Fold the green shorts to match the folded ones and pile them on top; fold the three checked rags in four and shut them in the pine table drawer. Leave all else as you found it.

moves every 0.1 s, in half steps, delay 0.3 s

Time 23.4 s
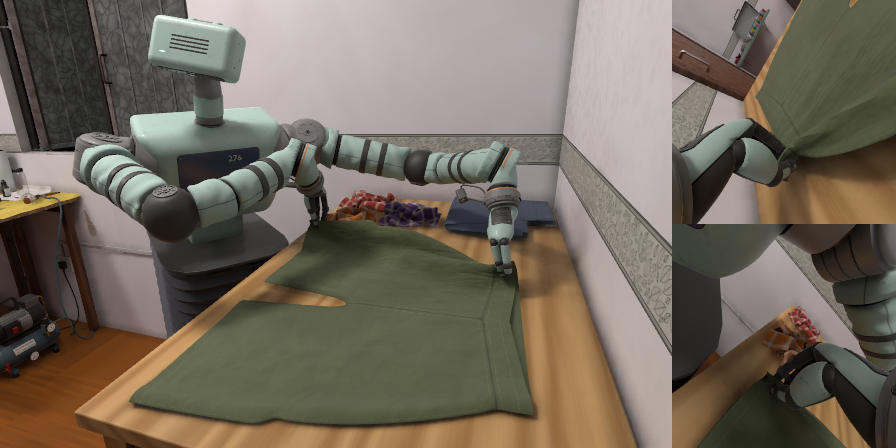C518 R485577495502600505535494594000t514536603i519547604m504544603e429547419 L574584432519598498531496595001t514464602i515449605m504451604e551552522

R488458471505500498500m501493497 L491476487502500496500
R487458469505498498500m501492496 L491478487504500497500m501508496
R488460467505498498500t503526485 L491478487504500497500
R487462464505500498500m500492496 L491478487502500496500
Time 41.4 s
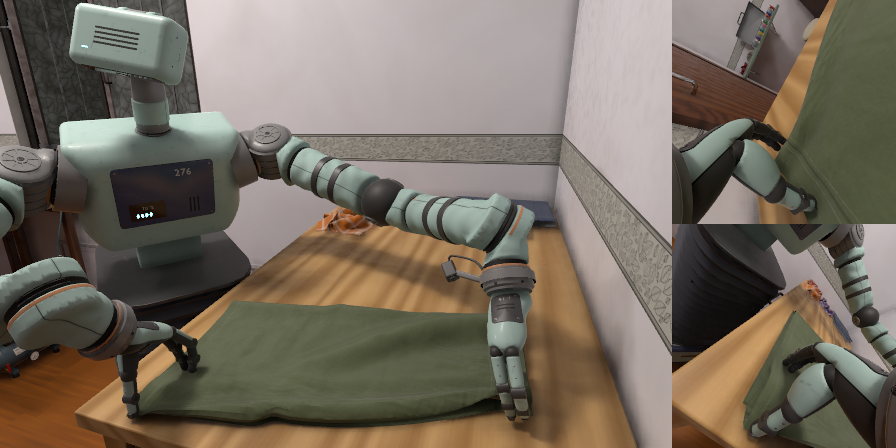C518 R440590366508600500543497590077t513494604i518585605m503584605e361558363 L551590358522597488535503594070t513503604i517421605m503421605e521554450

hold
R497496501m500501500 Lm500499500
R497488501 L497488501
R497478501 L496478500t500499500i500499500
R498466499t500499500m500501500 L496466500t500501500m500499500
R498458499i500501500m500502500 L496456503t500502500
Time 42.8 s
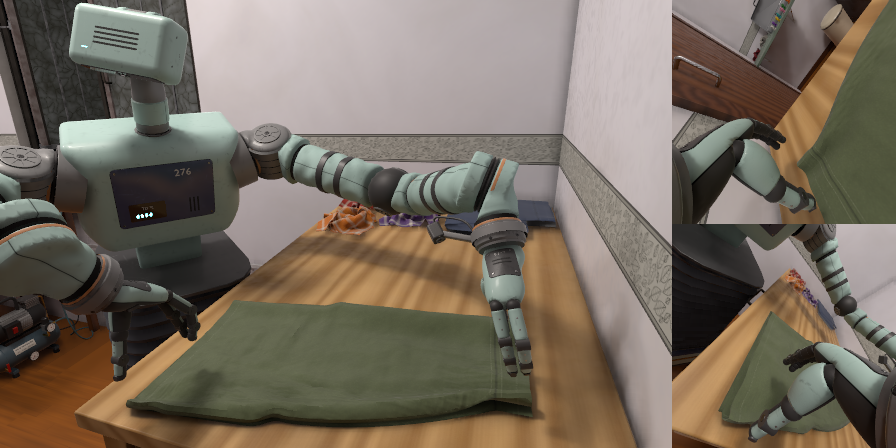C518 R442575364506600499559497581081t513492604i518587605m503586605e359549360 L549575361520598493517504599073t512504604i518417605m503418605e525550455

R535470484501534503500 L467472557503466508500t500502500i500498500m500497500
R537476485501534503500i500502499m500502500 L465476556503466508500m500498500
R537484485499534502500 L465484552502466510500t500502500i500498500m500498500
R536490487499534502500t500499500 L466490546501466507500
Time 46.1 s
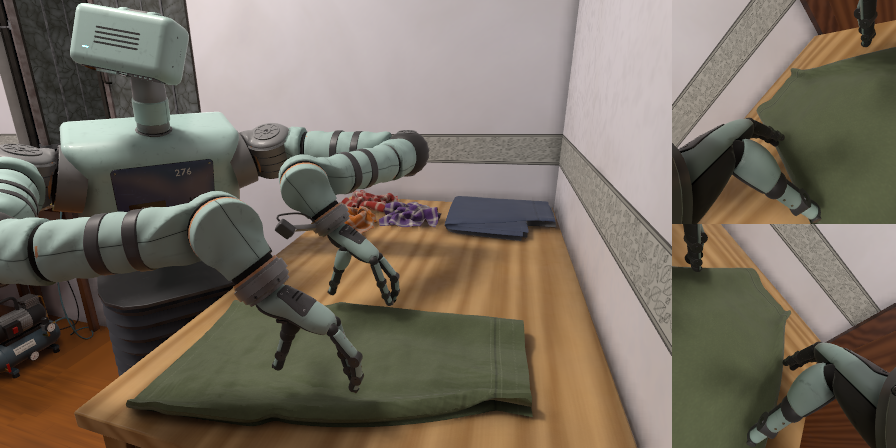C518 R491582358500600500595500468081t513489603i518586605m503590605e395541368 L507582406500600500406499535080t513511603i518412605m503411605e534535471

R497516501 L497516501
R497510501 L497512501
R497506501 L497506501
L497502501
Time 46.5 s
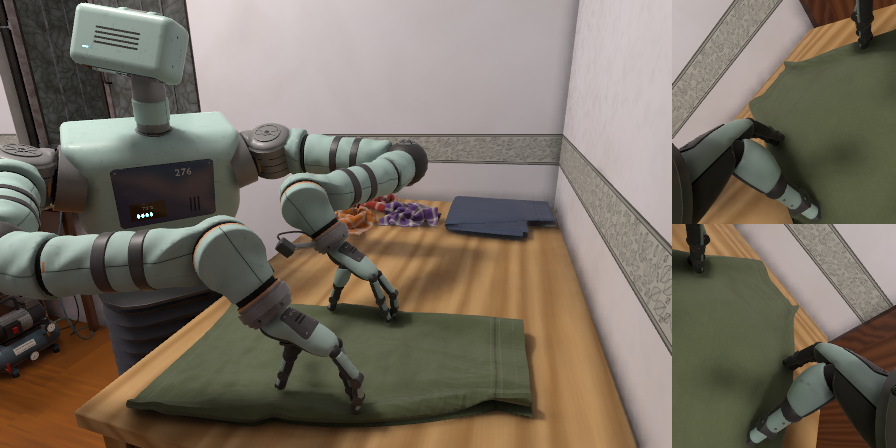C518 R492589358500600500595500469081t513489603i518586605m503590605e395545369 L507589405500600500406500535080t513511603i518412605m503410605e534540470

R497502501i500504498m501499500 L497502501500500500500i500498499
R500502500500500500500i500505498
hold
Ri500505498
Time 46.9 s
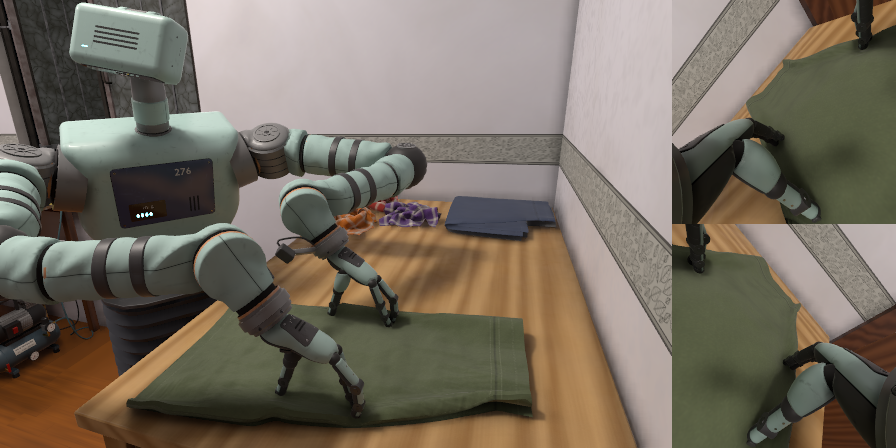C518 R491590358500600500595500468081t513489603i518586605m503590605e395546369 L507590406500600500406500535080t513510603i518412605m503410605e533541470

Rt500503501i500502500m500497501 Lt500498501i500499500m501504501
Rt500508502i500496501m500496501 Lt500497501
Rt500518504i500489503m500492501 Li500501500m501503501
Rt500528503i500482503m500489501 Lt500487503i500509502m500506501
Rt500524503i500484502m500489501 Lt501477504i500516503m500510501
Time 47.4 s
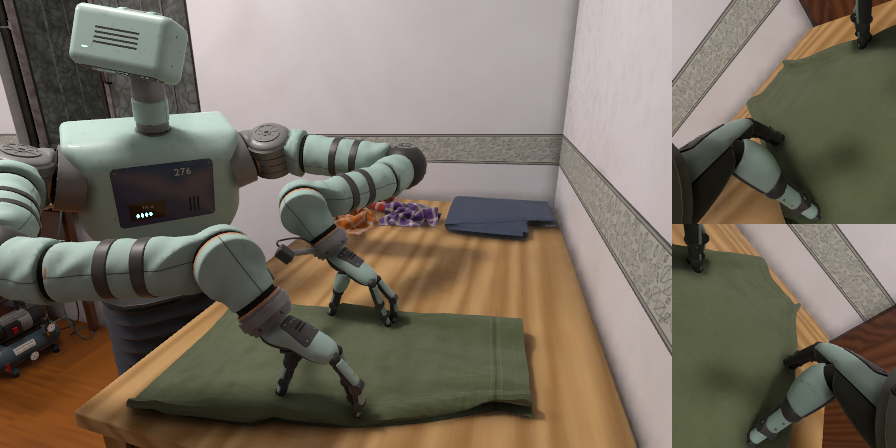C518 R492591358501600500595499468081t513489603i518588605m504590605e395546369 L507591405501600500406501535080t513510603i518413605m503410605e533541470

Ri500487500m500492500 Lt501465502i499524503m500515501
R497504501t501515500i500490500m500494500 Lt501468500i499521501m500514500
Rt502517498i500489499m500494499 L500504500t501473498i500517499m500511500
Rt502518497i500490499m500494500 Lt502480496i500513498m500507500
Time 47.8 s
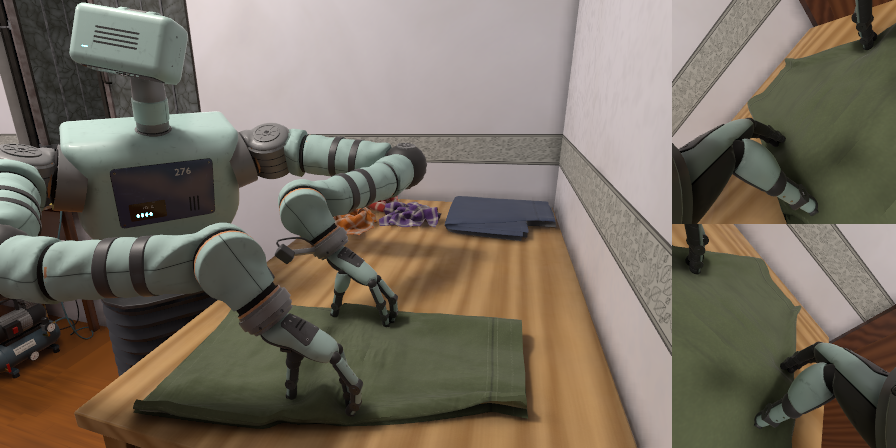C518 R492590358501600500595499468060t512506607i518576607m504581606e395546369 L507590406501600500406501535075t512503605i518418606m503413605e533541470

Rt502519495i499488498m500494499 Lt503476490i500526492m500521497
Rt502520492i499484495m500487498 Lt503475488i500527492m500526496
Rt501509496i500491497m500492499 Lt501489495i500516496m500516498
Rt499488501i500506500m500502501 Lt499514502i500492501m500494501
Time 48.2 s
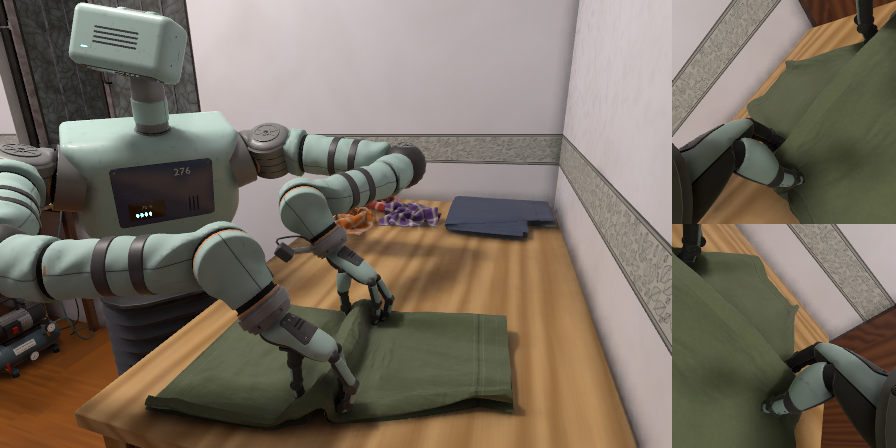C518 R491590358500600500595500468037t513519606i518565607m504573605e395546369 L507590405500600500407500535033t513477606i517436607m503427606e533541470

Rt498472503i501518501m500512501 Lt498529503i500478501m500483502
Rt498470502i500520501m500513501 Lt498532503i500475501m500481502
Rt499473500i501518500m500511500 Lt499530500i500476499m500480500
Rt499479498i500513499m500507500 Lt500522498i500483498m500484499
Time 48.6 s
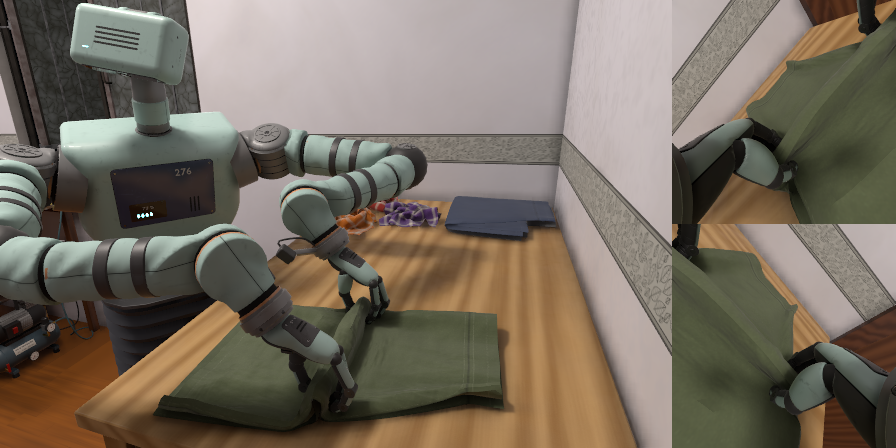C518 R492591358500600500595500468017t514531602i517557604m504564604e395546369 L507591405500600500406500535008t514467602i518447604m503445604e533541470

Rt500485498 Lt500516497i500489498m500487499
Rt500498500i500501500m500499501 Lt500504499i500499500m500497501
Rt500508502i500495501 Lt500494501i500507501m500504501
Rt501524501i500486501m500493500 Lt500490501i500509501m500506501
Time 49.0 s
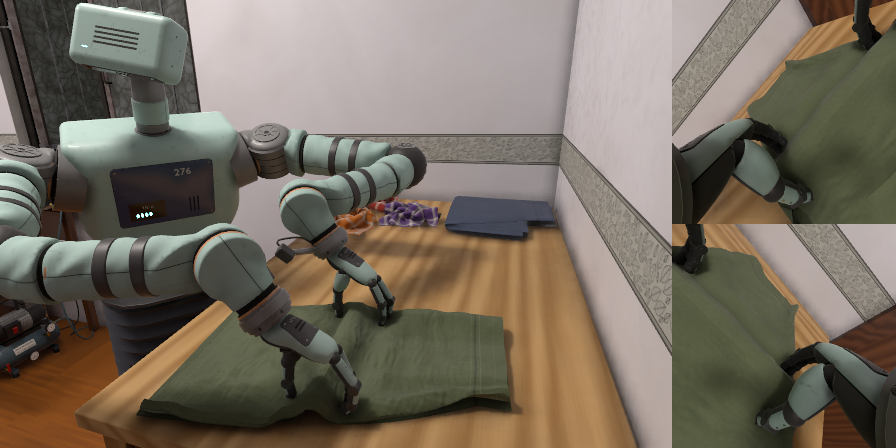C518 R492590358500600500595500468065t513501604i518578605m504578605e395546369 L507590405500600500406500535064t513500604i518421605m503424604e533541470

Rt502535498i500478500m500489500
Rt502535495i499478499m500488499 Lt500494501i500505501m500502501
Rt502529492i499480496m500487498 Lt501481500i500513500m500506500
Rt501517494i500485496m500488498 Lt502470497i500521498m500511499
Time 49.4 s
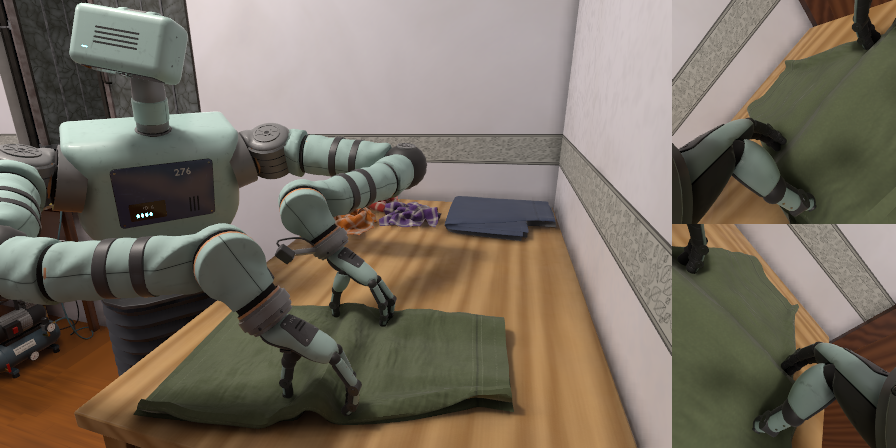C518 R492590358501600500595499468063t512501605i518576605m504577605e395546369 L507591405501600500406501535066t512501604i518423605m503423605e533541470

Rt500503499i500494498m500494500 Lt502466494i500523497m500512499
Rt499486504i500507501m500504501 Lt502472493i500520496m500513499
Rt499475505i500515502m500510502 Lt501487496m500511499
Rt499474504i500516502m500511502 Lt500500501i500506499m500507500
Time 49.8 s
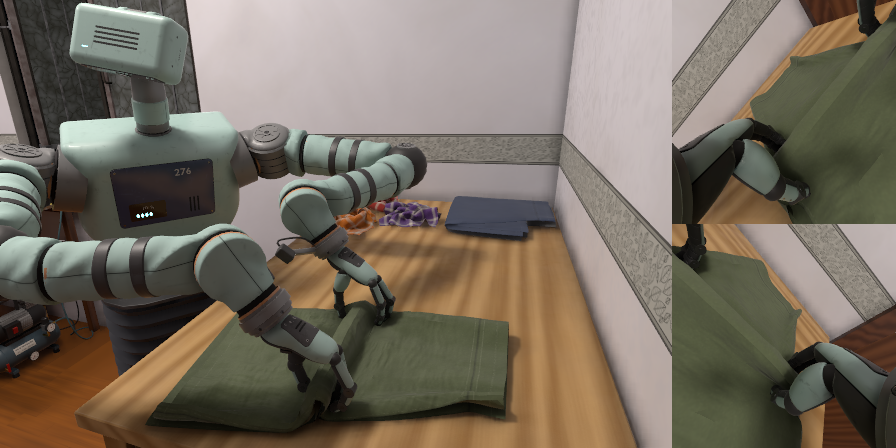C518 R492591358500600500595500468011t514535600i517555604m504561603e395546369 L507590405500600500406501535043t513487604i518433605m503429604e533541470

Rt499477501i501515501m500510501 Lt499505502i500503500
Rt499482499i501511500 Lt499506502i500501501m500502501
Rt499486499i501508500m499504500 Lt499505502
Rt499498500i500501500m499500500 Lt499505502
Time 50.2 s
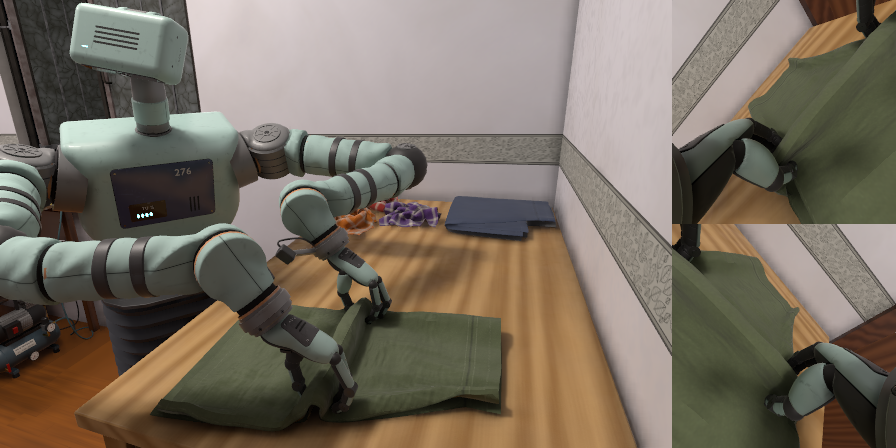C518 R492590358501600500595499468035t513518604i517565605m504567605e395546369 L507591405500600500406500535010t514467601i518447603m504442603e533541470

Rt500505501i500497500m500499500 Lt499506502i500497501m500499501
Rt501521499i500487499m500494499 Lt499511501i500491501m500494501
Rt502532495i499480497m500490498 Lt499515501i500486501m500490501
Rt502534492i499478496m500488498 Lt500515501i500486501m500490501
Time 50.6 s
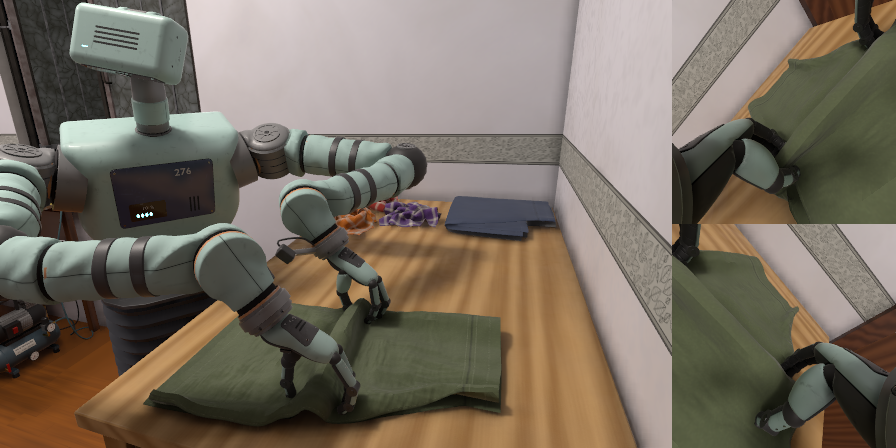C518 R492590358501600500595500468058t513502604i518573605m503573605e395546369 L507591405500600500406500535015t513472603i518447604m504443604e533541470

Rt502526492i499483496m500488498 Lt500513500i500488500m500491500
Rt500509498i500492499m500491500 Lt500510500i500491500m500493500
Rt499498502i500497501m500495501 Lt500508500i500492500m500494500
Rt499496502i501498501 Lt500501501i500499501m500500501
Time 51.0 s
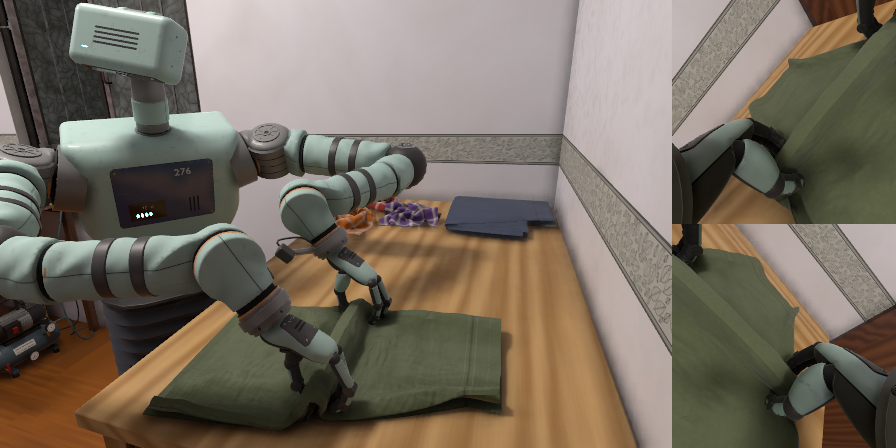C518 R491591358500600500595500468019t514528602i517556603m503563603e395546369 L507590405500600500406500535034t512484604i518437605m504436605e533541470

Rt499494502i501501501m500500501 Lt501490500i500505500m500502500
Rt499489502i501507501m500504501 Lt501477497i500513499m500507500
Rt499485502i500512501m500507501 Lt503467491i499520496m500510498
Rt500485502i500512501m500508501 Lt502470490i499519495m500510498
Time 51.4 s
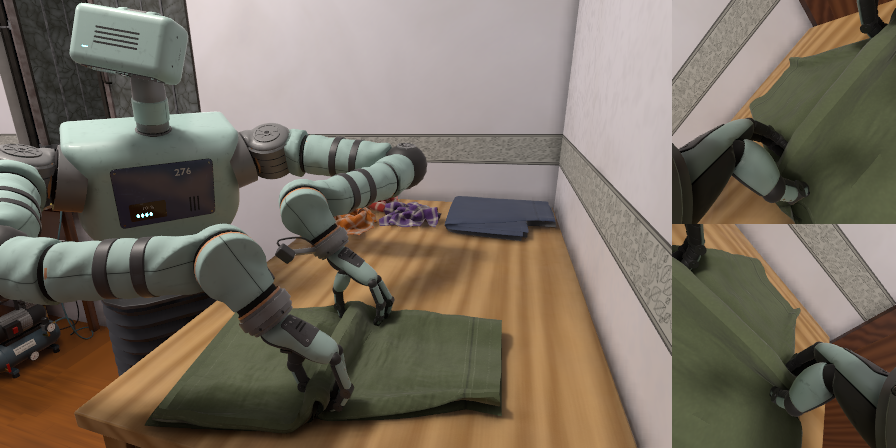C518 R492591358500600500595500468011t514531602i517553604m503557604e395546369 L507590405500600500406500535048t513491604i518431605m503431605e533541470

Rt500486502i500511501m500507501 Lt501484495i500511497m500508499
Rt500489501i500509500m500505500 Lt500499501i500504500
Rt500491501 Lt499504503i500501501m500502501
Rt500499500i500501500m500499500
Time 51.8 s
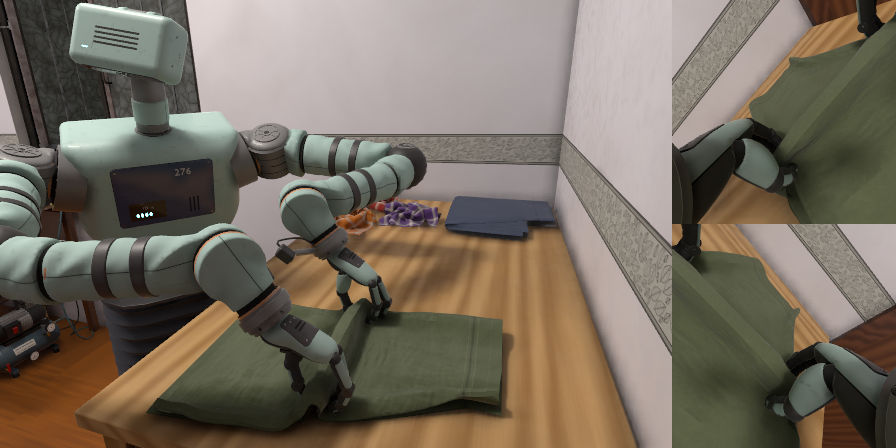C518 R492590358501600500595500468029t513520604i518560605m503562605e395546369 L507591405500600500406500535010t514465600i517446603m504440603e533541470

Rt500507499i500497500m500499500 Lt499506502i500499501m500500501
Rt501519496i500489499m500495499 Lt499510502i500495501m500498501
Rt502530492i500483497m500491498 Lt499514502i500492501m500496501
Rt503531489i499480495m500490497 Lt499514502i500491501
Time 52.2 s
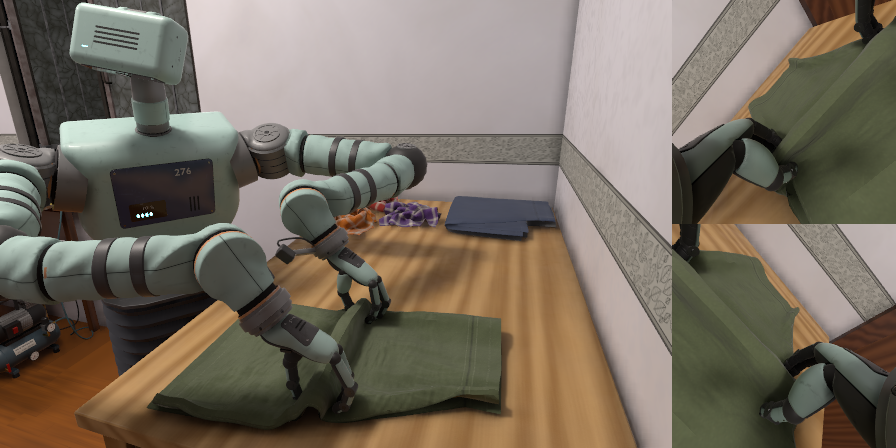C518 R492590358500600500595500468042t513512605i518567605m503566605e395546369 L507591405500600500406500535011t514468602i517446604m504442604e533541470

Rt502520493i499486496m500492498 Lt500513501i500492501m500496501
Rt500506499i500494499m500496500 Lt500510501i501493501
Rt500499502i500497500m500499501 Lt500509501i501494501m500497501
Rt500498502i500498500m500499501 Lt500501501i501499501m500500501
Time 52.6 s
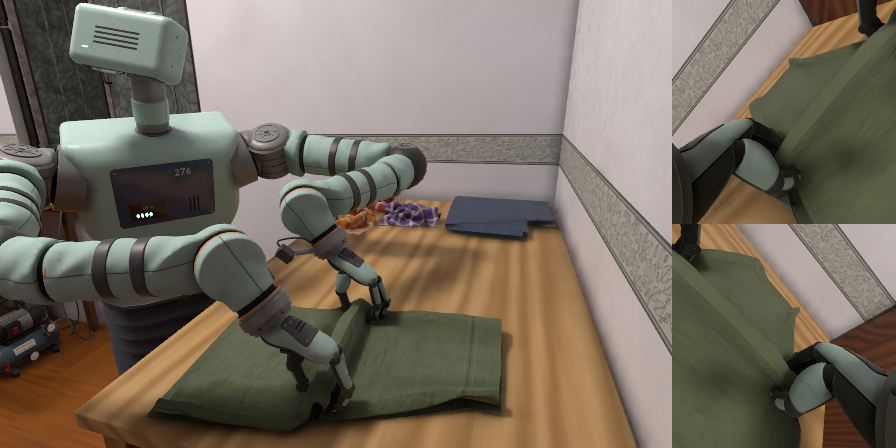C518 R492591358500600500595500468009t514535600i518554603m504558603e395546369 L507590405500600500406500535024t513478604i517442605m503440605e533541470

Rt499496502i500499500m500500501 Lt500491499i500505499m500502500
Rt499491502i500502501m500501501 Lt501478495i499513497m500506499
Rt499487502i501505501m500503501 Lt503468489i499520494m500510497
Rt499487502i501506501m500503501 Lt502476492i499515496
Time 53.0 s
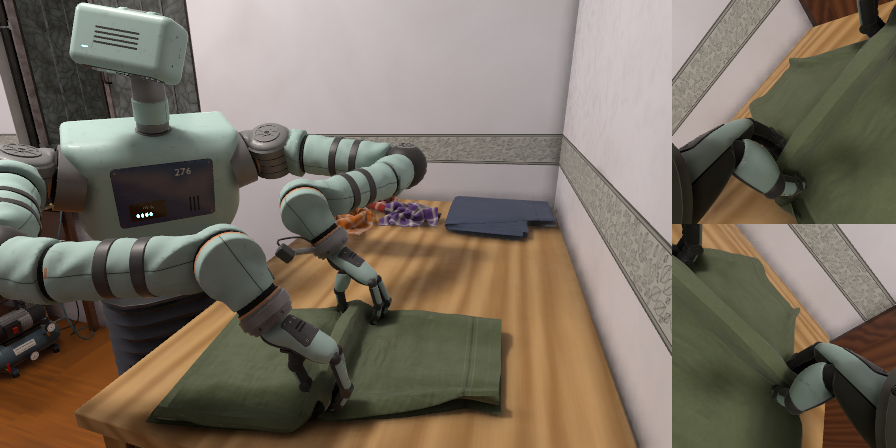C518 R492591358500600500595500469009t514534601i517554604m503557604e395546369 L507590405500600500406500535034t513485605i518438605m504438605e533541470

Rt499488502i501506501m500503501 Lt501490497i500507498m500505499
Rt499495502i500502501m500500501 Lt500496499i500504499m500502500
Rt500505500i500498500m500499500 Lt500499500i500503500m500502501
Rt501517496i499491498m500496499 Lt500501501i500501501
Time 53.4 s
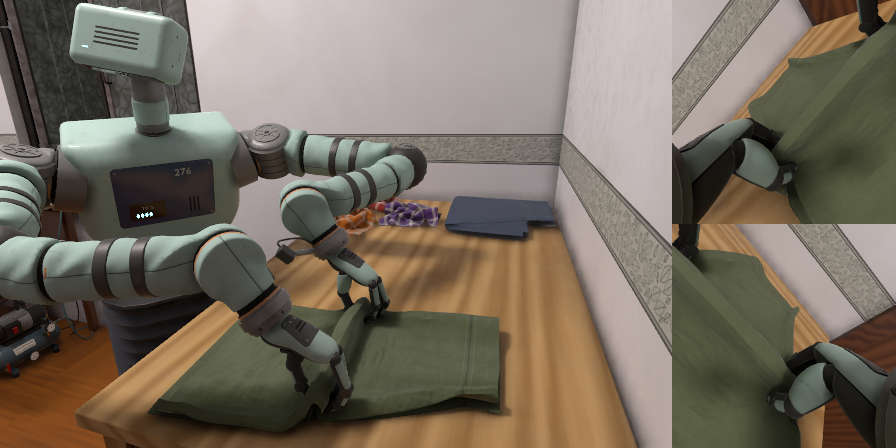C518 R492590358500600500595500468020t513525603i518556604m504558604e395546369 L507591405500600500406500535007t514466601i517449603m503445603e533541470

Rt503526490i499485495m500492497 Lt499503502i500500501m500501501
Rt503525490i499485495m500492497 Lt499501501i500501500m500502500
Rt502520490i500486495m500492498 Lt500498500i500502500
Rt502519491i500486495 Lt500495498i500504499m500503499
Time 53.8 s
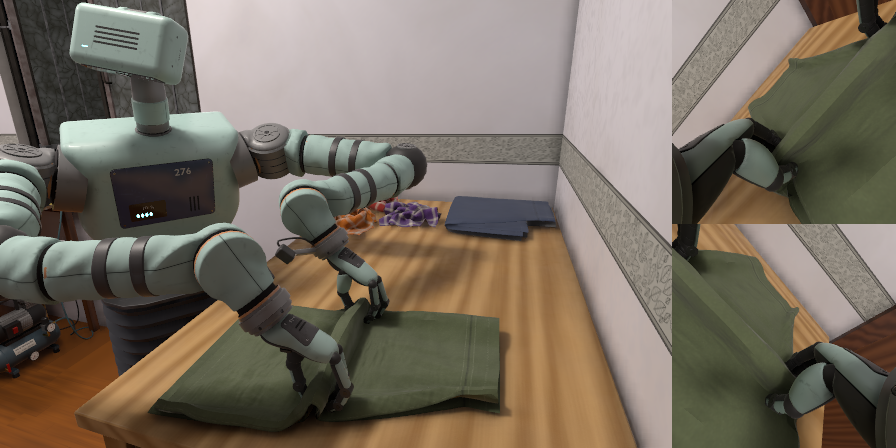C518 R492590358500600500595500468022t513523604i518557605m504558605e395546369 L507591405500600500406500535008t514467602i517449604m503445604e533541470

Rt502520490i500485494m500493498 Lt501486495i500509497m500506498
Rt502521490i499484494m500492498 Lt502477489i500516494m500510497
Rt502522489 Lt503476488i499517493m500510497
Ri499483494m500491498
Rt503523488i500482493m501491497 Lt502476488i498517492m501509496
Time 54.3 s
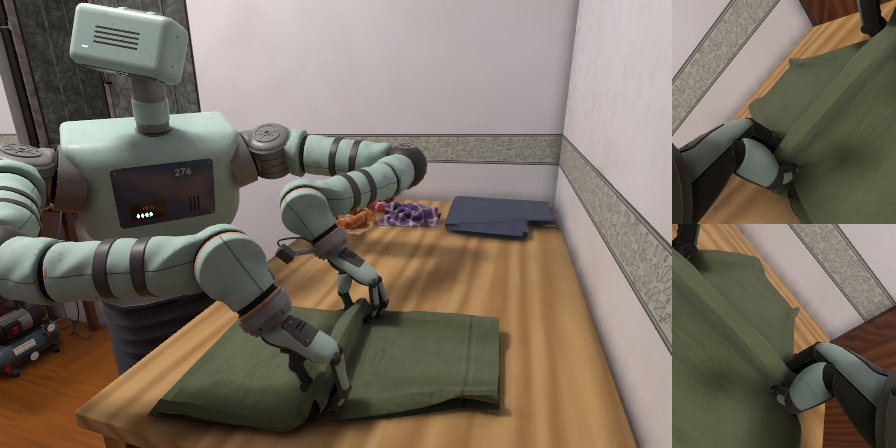C518 R492591358500600500595500469005t514535602i518551604m503553604e395546369 L507591405500600500406500535008t514468603i517450604m503447604e533541470

hold
Ri500482492m501490496 Li502518493
Rt502524487 Lm500509497
Lt503476487i501518492
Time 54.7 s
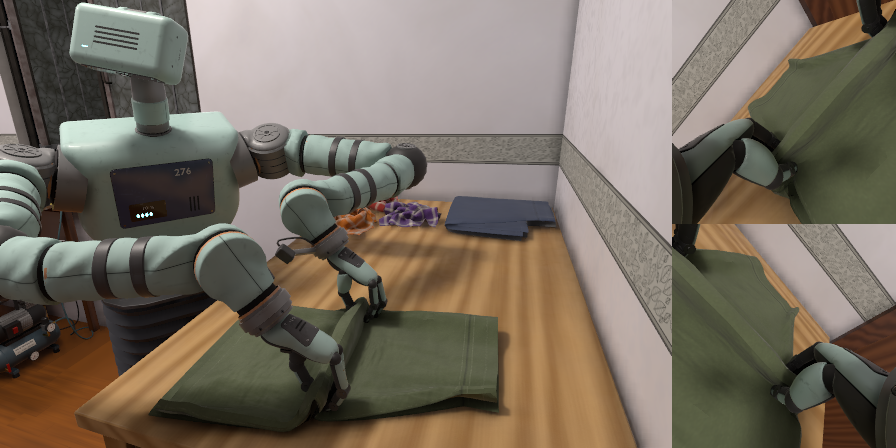C518 R492590358501600500595500469004t514535602i517551604m503552604e395546369 L507590405500600500406500535003t513466602i514451604m503450604e533541470

Lt502475487
Lt501474486m501509496
Li497518492
hold
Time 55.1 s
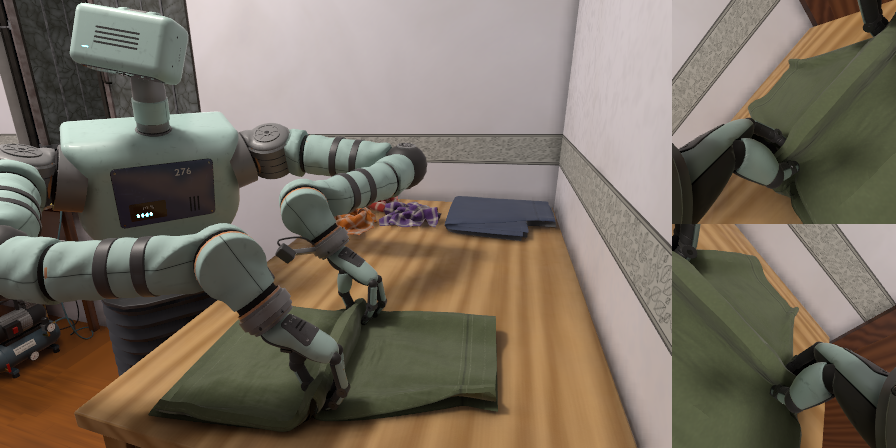C518 R492590359500600500595500469004t514534602i516550604m504551604e395546369 L507590406500600500406500535002t516467603i523453604m503452604e533541470

hold
R496492498 L499494502
R496482498499502497500 L497484501499500497500i497518491
R497470501498502495500 L496470503498502495500t502474486
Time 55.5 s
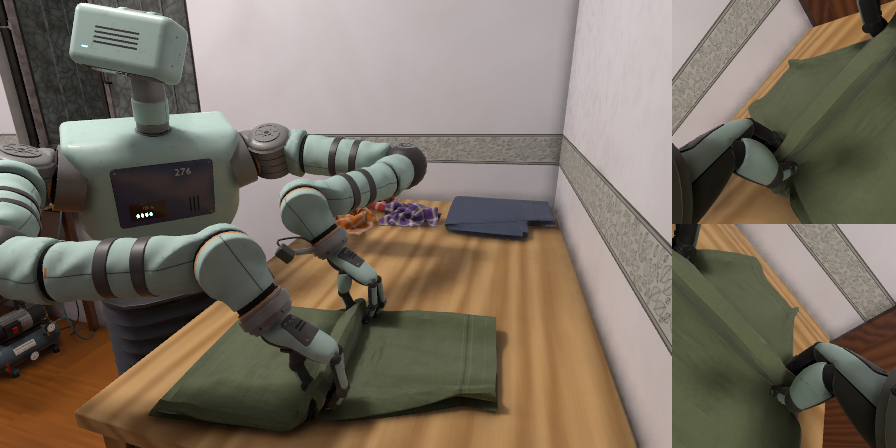C518 R492590358500600500595500469004t514534602i516550604m504551604e395546369 L507590405500600500406500535002t514466603i519452605m504452604e533541470

R496458503498502495500 L496458503498502495500
R495454502498502495500 L496454503498502495500i498519491
R495456502498502495500 L496456503498502495500
R496456500498502495500 L496458503498502495500
